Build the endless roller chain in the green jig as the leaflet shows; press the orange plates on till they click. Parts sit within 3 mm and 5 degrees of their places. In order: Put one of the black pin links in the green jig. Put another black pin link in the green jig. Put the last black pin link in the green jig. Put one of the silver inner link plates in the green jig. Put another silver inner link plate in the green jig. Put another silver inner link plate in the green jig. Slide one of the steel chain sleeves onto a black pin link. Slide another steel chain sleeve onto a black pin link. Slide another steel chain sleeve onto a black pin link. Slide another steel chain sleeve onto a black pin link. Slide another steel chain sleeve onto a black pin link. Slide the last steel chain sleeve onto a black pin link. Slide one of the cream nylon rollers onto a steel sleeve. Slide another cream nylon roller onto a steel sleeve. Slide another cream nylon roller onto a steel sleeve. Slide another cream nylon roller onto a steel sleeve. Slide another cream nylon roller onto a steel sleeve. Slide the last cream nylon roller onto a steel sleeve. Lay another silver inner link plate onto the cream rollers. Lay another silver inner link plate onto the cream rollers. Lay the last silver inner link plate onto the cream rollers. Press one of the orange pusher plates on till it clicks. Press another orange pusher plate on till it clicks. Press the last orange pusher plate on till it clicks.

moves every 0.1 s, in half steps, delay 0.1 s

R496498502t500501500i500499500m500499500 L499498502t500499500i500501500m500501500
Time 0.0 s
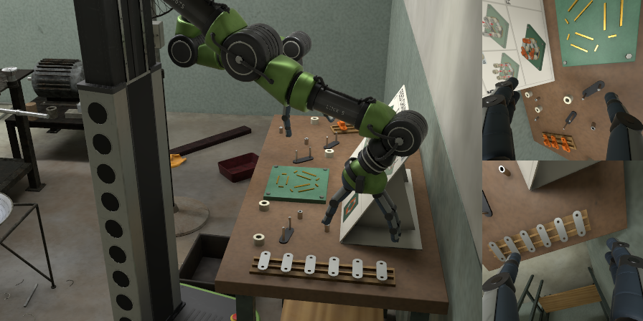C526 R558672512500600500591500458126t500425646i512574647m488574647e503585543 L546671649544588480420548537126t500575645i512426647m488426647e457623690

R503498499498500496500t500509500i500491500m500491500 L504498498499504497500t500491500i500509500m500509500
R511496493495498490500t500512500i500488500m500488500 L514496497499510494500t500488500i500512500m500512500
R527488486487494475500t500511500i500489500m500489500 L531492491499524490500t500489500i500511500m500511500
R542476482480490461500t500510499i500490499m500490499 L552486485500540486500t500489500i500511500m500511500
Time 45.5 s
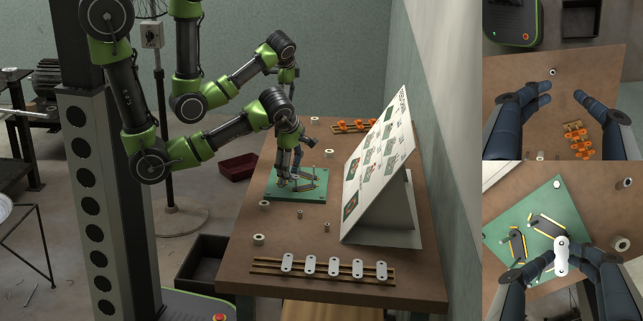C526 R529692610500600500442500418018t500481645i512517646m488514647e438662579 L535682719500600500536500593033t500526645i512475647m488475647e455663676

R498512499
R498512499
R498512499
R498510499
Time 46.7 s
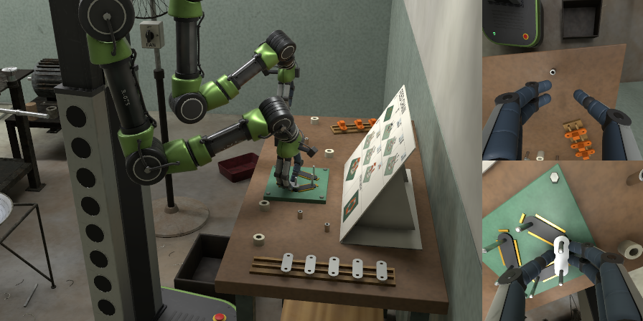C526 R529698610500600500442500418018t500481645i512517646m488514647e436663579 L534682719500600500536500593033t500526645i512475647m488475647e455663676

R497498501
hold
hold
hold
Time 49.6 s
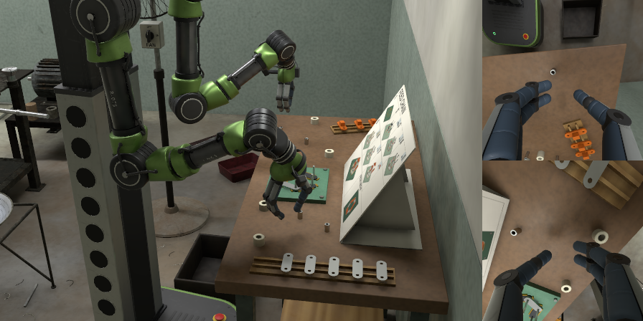C526 R523688551500600500406500466033t500475645i512524646m488524646e431663573 L534682719500600500536500593033t500526645i512475647m488475647e455663676

R487508367498536499500
R488506384497532501500
R490506404499524502500
R491504431499516502500
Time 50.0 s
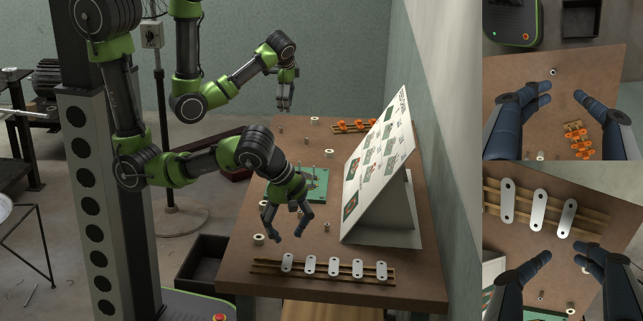C526 R521689529500600500401500486033t500475645i512524646m488524646e435663569 L534682719500600500536500593033t500526645i512475647m488475647e455663676

R493502455498510499500
R495500478498506499500
R498498492
hold
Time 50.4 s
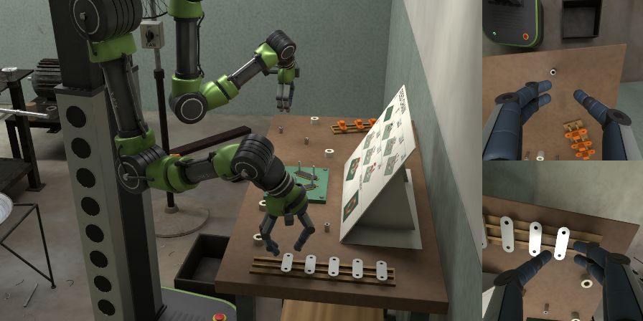C526 R520690521500600500400500492033t500475645i512524646m488524646e436662567 L534682719500600500536500593033t500526645i512475647m488475647e455663676

hold
hold
R497512501
R497524501500498500500
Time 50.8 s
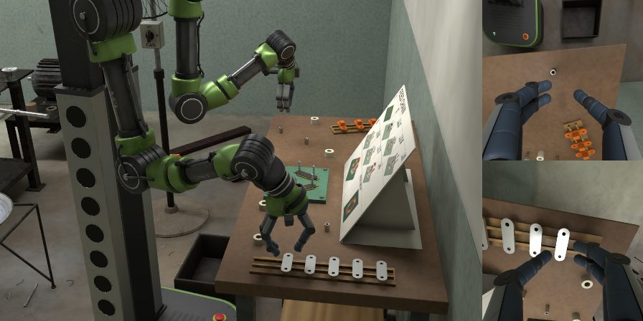C526 R520690521500600500400500492033t500475645i512524646m488524646e436662567 L534682719500600500536500593033t500526645i512475647m488475647e455663676

R498542499500496500500
R498550499
R498546499
R498534499t500504500i500497500m500496500
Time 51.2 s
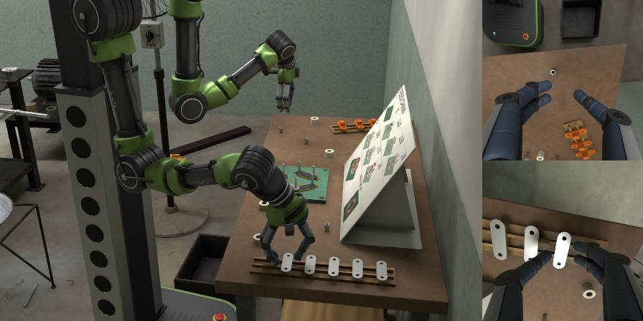C526 R520698521500600500400500491033t500475645i512524646m488524646e435663568 L534682719500600500536500593033t500526645i512475647m488475647e455663676

Ri500496500
Rt500505500i500496500m500496500
Rt500504500i500496500m500496500
R497500501500502500500t500505500i500496500m500496500
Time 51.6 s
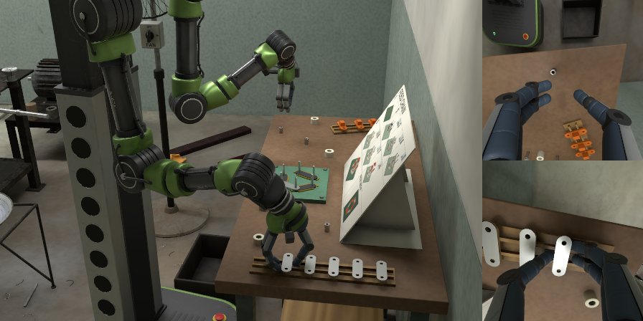C526 R520700520500600500400500491024t500479645i512521646m488520646e434663568 L534682719500600500536500593033t500526645i512475647m488475647e455663676

Rt500505500i500495500m500496500
Rt500499500i500501500m500496500
Rm500496500
Rm500499500
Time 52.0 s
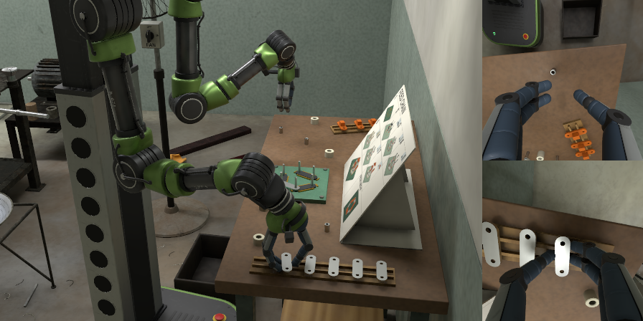C526 R520700520500600500400500492021t500480646i512520647m488516647e434663569 L534682719500600500536500593033t500526645i512475647m488475647e455663676

Rt500505499i500496499
Rt500509498i500493499m500497499
Rt500511497i500492498m500495498
R499498502t500509497m500494498
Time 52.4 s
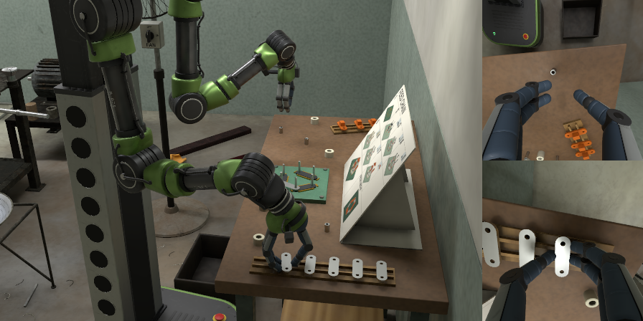C526 R520700520500600500400500492019t500482645i512519647m488516647e434663569 L534682719500600500536500593033t500526645i512475647m488475647e455663676

R499488502500502500500i500492498m500493498
R498476503500500500500
R500458514500492500500
R502446534500482500500t500506498i500494498m500494498
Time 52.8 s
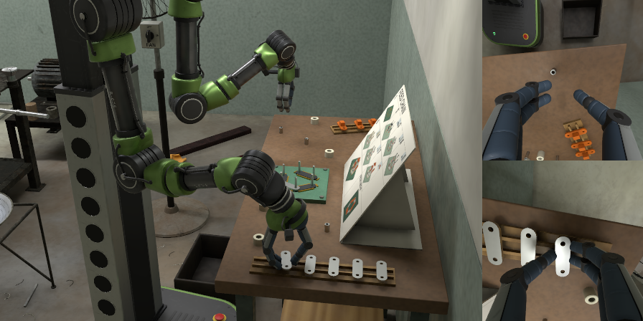C526 R520697521500600500400500491018t500483645i512518647m488516647e434663568 L534682719500600500536500593033t500526645i512475647m488475647e455663676

R506450565500468500500t500505499i500495499m500495498
R510464594500456500500
R512480616500446500500
R512488628500440500500t500506498i500495498
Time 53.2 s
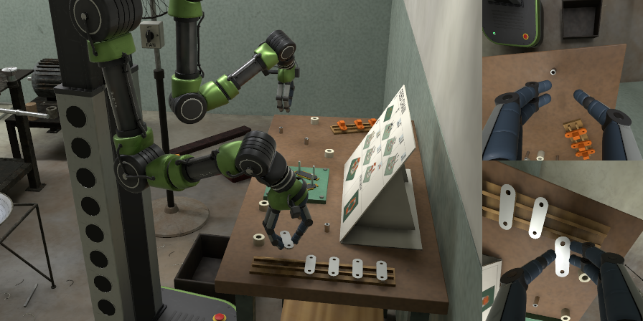C526 R522690535500600499405500468019t500482646i512518647m488516646e434663570 L534682719500600500536500593033t500526645i512475647m488475647e455663676

R511492632500436500500t500507498
R513494633502434501500t500508497i500494498m500494498
R513494633503432499500i500493498
R513494633503430499500t500508497
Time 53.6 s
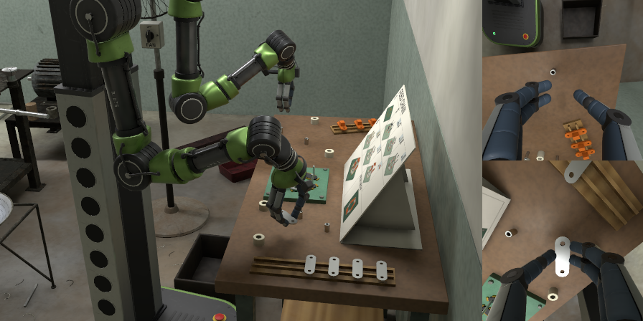C526 R524689558500600499424499435018t500482645i512518647m488516646e434663573 L534682719500600500536500593033t500526645i512475647m488475647e455663676

R513492633503428499500
R514492632503428499500
R514492632502428501500
R513494633502428501500
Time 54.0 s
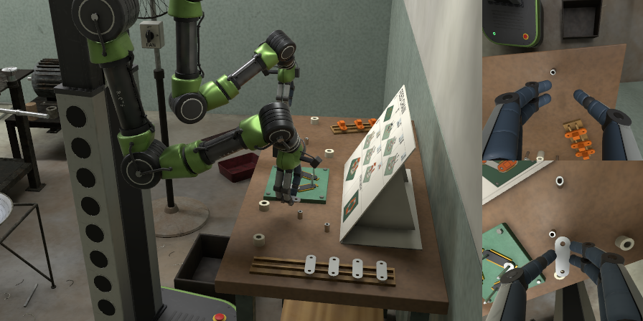C526 R526688577500600499453499412018t500482645i512518647m488516646e437663574 L534682719500600500536500593033t500526645i512475647m488475647e455663676

R515494634503430499500
R513494633503432499500
R513494633503434499500
R512492631500436500500
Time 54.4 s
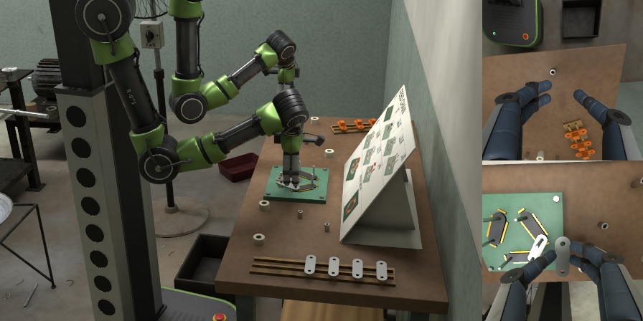C526 R529688603500600499498499400018t500482645i512518647m488516646e448660578 L535682719500600500536500593033t500526645i512475647m488475647e455663676

R513494626500440500500
R513494619502446501500
R510500601503456499500
R507504580503466499500
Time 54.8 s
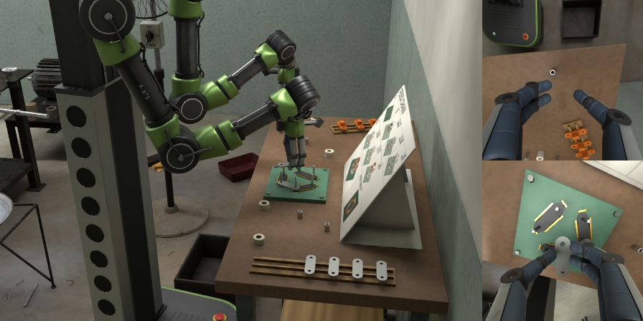C526 R532687624500600499531499405018t500482645i512518647m488516646e458657586 L535682719500600500536500593033t500526645i512475647m488475647e455663676

R502512549503480499500
R500514523500488500500t500505498i500495498m500495498
R497512505
R497506501501498498500
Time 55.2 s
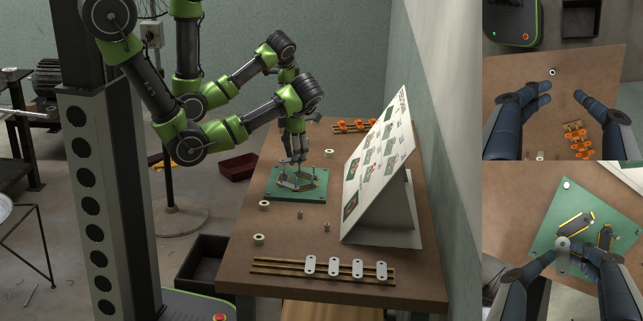C526 R533689631500600500540500408018t500482645i512518646m488516646e460655588 L535682719500600500536500593033t500526645i512475647m488475647e455663676

hold
hold
hold
R499498497500498500500
R502498497499494502500
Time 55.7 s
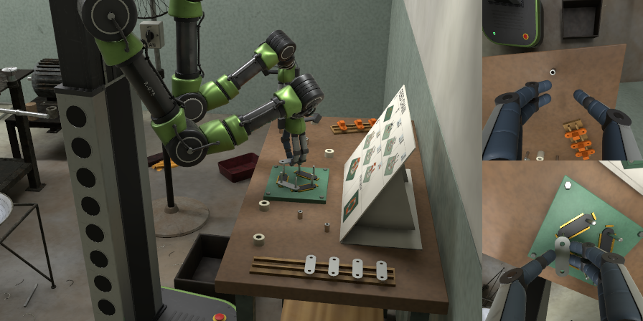C526 R533690631501600500540500408018t500482645i512518646m488516646e460656588 L535682719500600500536500593033t500526645i512475647m488475647e455663676

R502500497
R501502498
R500504500500498500500
R498506499
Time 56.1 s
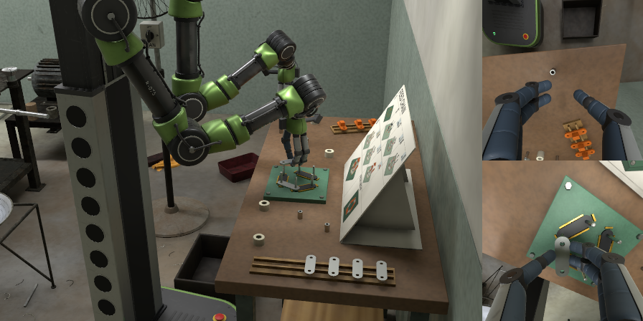C526 R533690631500600500543500410018t500482645i512518646m488516646e461655588 L535682719500600500536500593033t500526645i512475647m488475647e455663676

R498510499
R497512498
R498512499
R498510499
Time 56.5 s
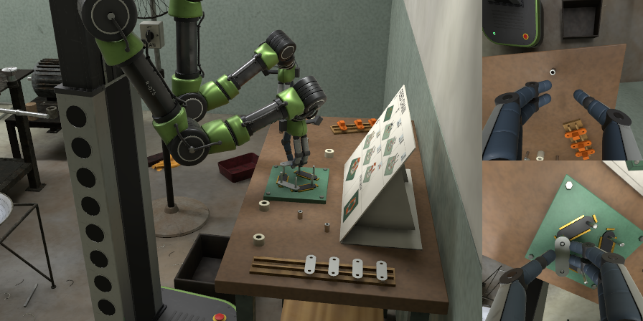C526 R533692631500600500543500410018t500482645i512518646m488516646e461655588 L535682719500600500536500593033t500526645i512475647m488475647e455663676

R498510499
R497510498
R497512498
R497512498
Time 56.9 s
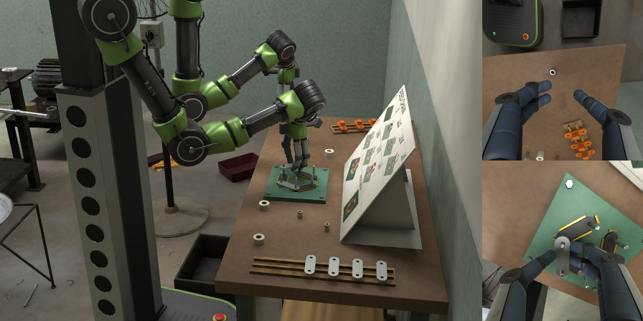C526 R533694631500600500543500410018t500482645i512518646m488516646e460655588 L535682719500600500536500593033t500526645i512475647m488475647e455663676

R498512499
R497512501
R497512501
R497512501
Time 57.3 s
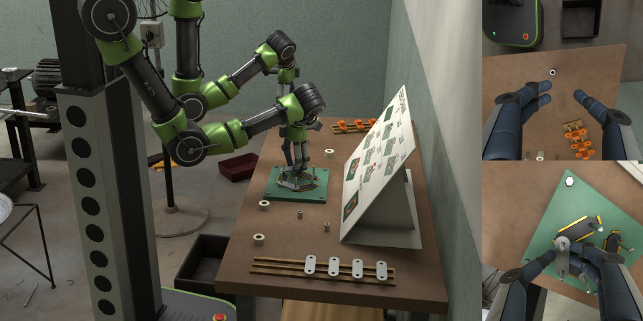C526 R533696631500600500543500410018t500482645i512518646m488516646e460655588 L535682719500600500536500593033t500526645i512475647m488475647e455663676

R497508498
R497504498
hold
R498500499
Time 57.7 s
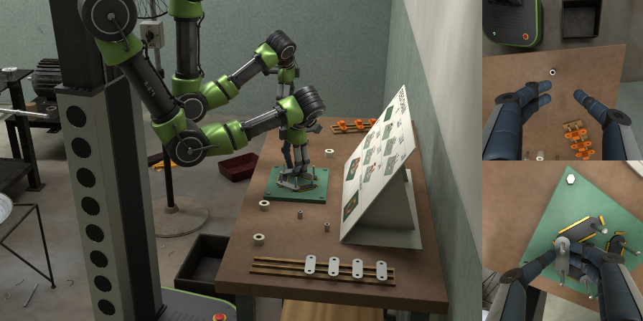C526 R533698631500600500543500410018t500482645i512518646m488516646e460656588 L535682719500600500536500593033t500526645i512475647m488475647e455663676

hold
hold
R498498499
hold
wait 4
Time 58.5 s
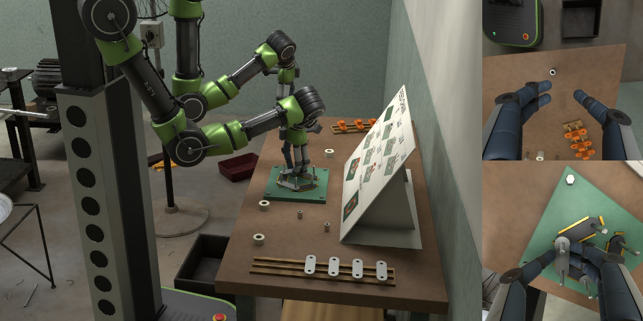C526 R533698631500600500543500410018t500482645i512518646m488516646e460656588 L535682719500600500536500593033t500526645i512475647m488475647e455663676

Rt500503499i500498499m500498499 L497498486500502500500
Rt500499500i500499500m500499500 L496500472500506500500
Rt500498500i500501500m500501500 L497500441500510500500
R497496498t500497500i500503500m500503500 L498502416500516500500
Rt500497500i500504500m500504500 L496502389500522500500
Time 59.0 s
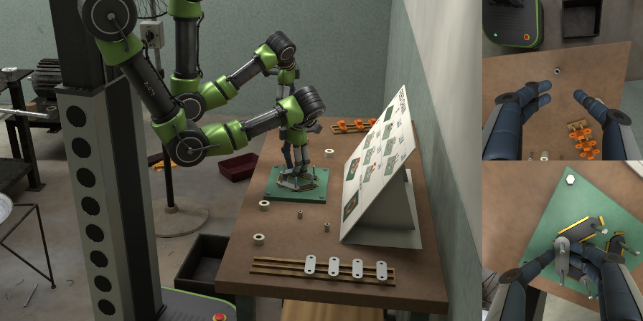C526 R533698631500600500543500410021t500479645i512519646m488517646e460656588 L535683714500600500539500592033t500526645i512475647m488475647e451663676

Rt500496500i500505500m500507500 L497504373500526500500
R497488501 L497504366498530499500
R497474501 L497504361498530499500
R498452499t500499500 L497504361498532499500
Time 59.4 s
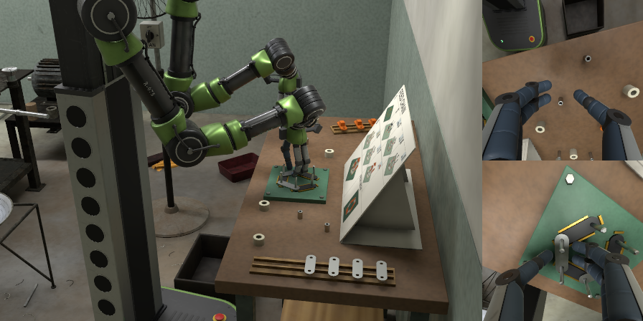C526 R533697630500600500543500410031t500476645i512524646m488523646e460655588 L534683692500600501553499585033t500526645i512475647m488475647e446662681

R495436492t500499500m500501500 L496504360498532499500
R486436473500508500500 L498504360497534501500
R474446448500518500500 L498504360497536501500
R457468419500530500500 L498504360497536501500
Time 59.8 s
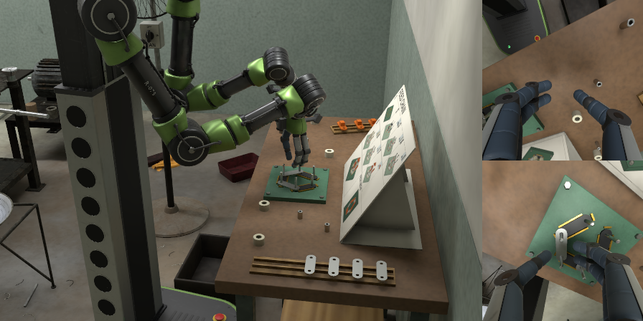C526 R532687628500600500541500409033t500475645i512524646m488524646e460656587 L534684669500600501569499573033t500526645i512475647m488475647e449662685

R447482396500538500500 L497502359497536501500
R440492382500544500500 L497502359497536501500
R437496378500548500500 L498502360499536502500
R437498378500550500500 L498504360500538500500
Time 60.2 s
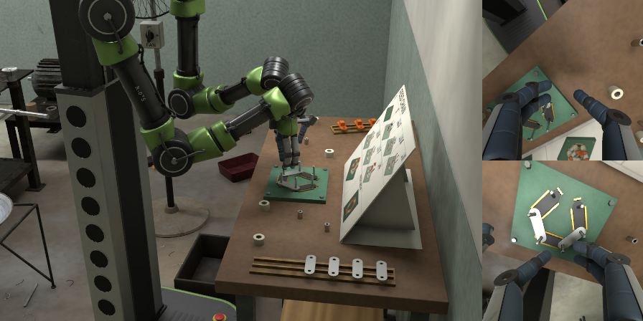C526 R524684611500600500520500402033t500474645i512524646m488524646e446661579 L534685645500600500582500557033t500526645i512475647m488475647e459663683

R439498379500550500500 L499504362498538499500
R439498379499552502500 L497504361498538499500
R436498380497554501500 L499504362497538501500
R436498380497554501500 L497504361497538501500
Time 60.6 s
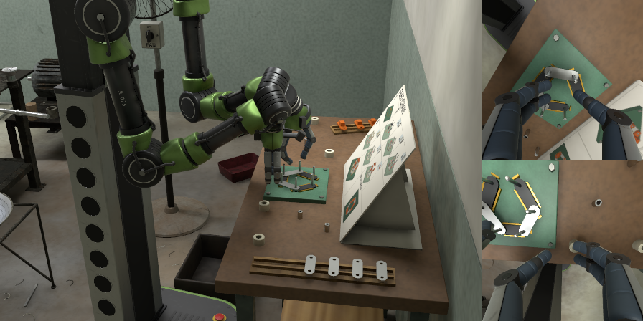C526 R513683590500600501489501401033t500474645i512524646m488524646e431663575 L534686621500600501593499537033t500526645i512475647m488475647e467663674

R439496379498554499500 L499504362497538501500
R439496379500556500500 L498504364497536501500
R439498379499556502500 L498502364498536499500
R438498381497556501500 L498502364498536499500
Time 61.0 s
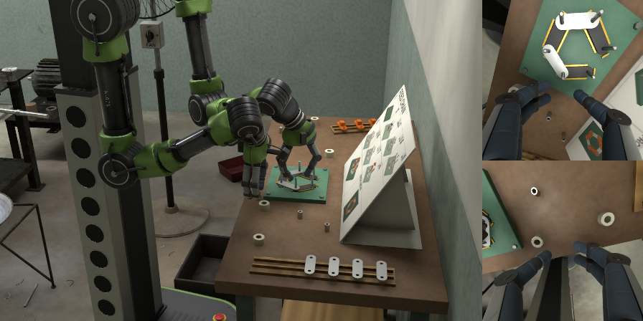C526 R504683571501600501461501408033t500474645i512524646m488524646e422663577 L534687600500600501598500518033t500526645i512475647m488475647e473662664

R441498380497554501500 L498502364498536499500
R441498380497554501500 L498504364497536501500
R441498380497552501500 L498504364497536501500
R439498379497550501500 L500504365497534501500
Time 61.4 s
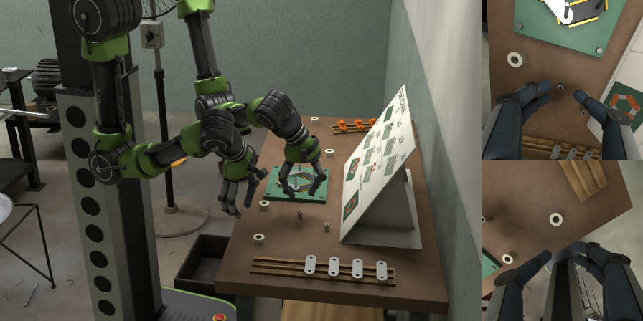C526 R492683548501600501431501428033t500474645i512524646m488524646e417663582 L534688573500600501600500494033t500526645i512475647m488475647e479656646

R439496379497548501500 L500504365498534499500
R441496383499546502500 L500502365498532499500
R444498389499542502500 L500502365498532499500
R450498403499536502500 L500502368497528501500
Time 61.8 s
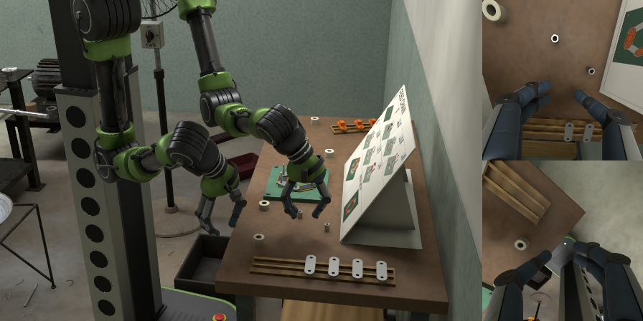C526 R482682528501600501413501451033t500474645i512524646m488524646e420663581 L534689549500600501597500474033t500526645i512475647m488475647e484647630

R459498418497528501500 L499504374497526501500
R471498444497518501500 L500502391497522501500
R482496465497512501500 L500500413498518499500
R491498485 L501500439498514499500
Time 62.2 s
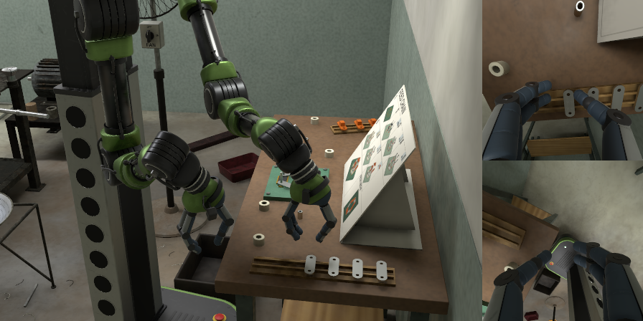C526 R475682514501600500406501465033t500474645i512524646m488524646e423663577 L533690528499600501591501460033t500526645i512475647m488475647e487633614

L500498462
L499498483
R499498502
hold
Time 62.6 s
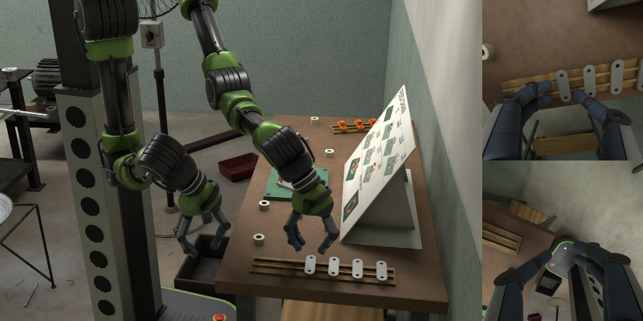C526 R475682512500600500406500467033t500474645i512524646m488524646e423663577 L533690521500600501589501455033t500526645i512475647m488475647e488628610

hold
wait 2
R500498504 L502498504
R501496506 L501498506
L501498506
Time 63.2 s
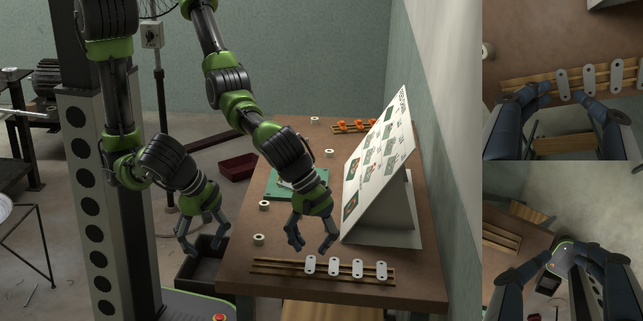C526 R475682512500600500406500467033t500474645i512524646m488524646e423663577 L534690521500600500589500455033t500526645i512475647m488475647e488628610

hold
hold
hold
L498510503500502500500
L496524502
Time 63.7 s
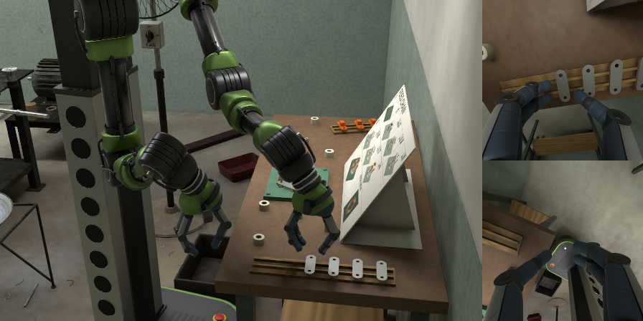C526 R475682513500600500406500467033t500474645i512524646m488524646e423663577 L534690521500600500589500455033t500526645i512475647m488475647e488628610

L494542501498504499500
L494550499
L496544500
L497530501t500496500i500505500m500504500
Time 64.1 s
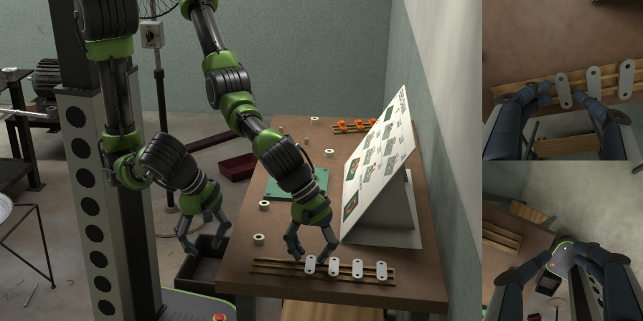C526 R475682513500600500406500467033t500474645i512524646m488524646e423663577 L533698521500600500589500454033t500526645i512475647m488475647e488627609

L498516503t500495500m500505500
Lt500495500i500506500m500505500
L498502503500498500500t500495500i500506500m500505500
Lt500495500i500506500m500505500
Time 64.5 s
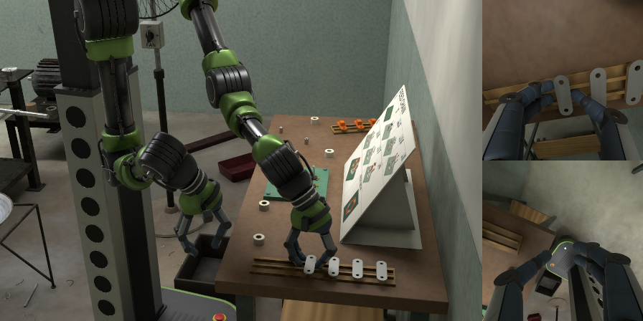C526 R475682513500600500406500467033t500474645i512524646m488524646e423663577 L533700521500600500589500454024t500521646i512480647m488480647e488627609

R499500502 Lt500501500i500501500m500505500
Lt500502500m500505500
Lt500497499i500504499m500501499
Lt500491498i500506498m500501499
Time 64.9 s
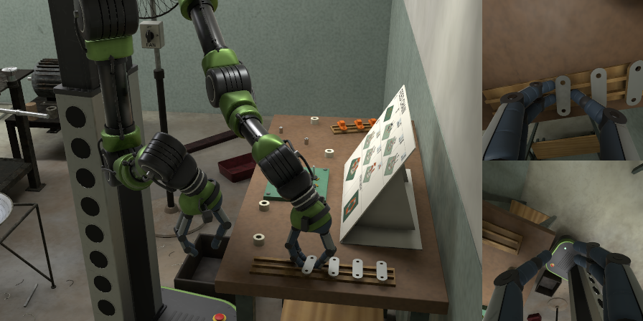C526 R475682513500600500406500467033t500474645i512524646m488524646e423663577 L533700521500600500589500454021t500520646i512480647m488485647e488626608

Lt500488496i500509497m500503498
Lt500491497m500506498
Li500509497
L499498502m500508498
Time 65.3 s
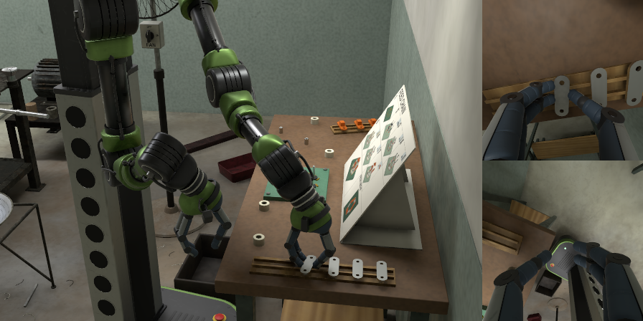C526 R475682513500600500406500467033t500474645i512524646m488524646e423663577 L533700521500600500589500454018t500517645i512481647m488483647e488626608

L499488502
L500474504500498500500
L501456517
L503446537
L507450568500496500500
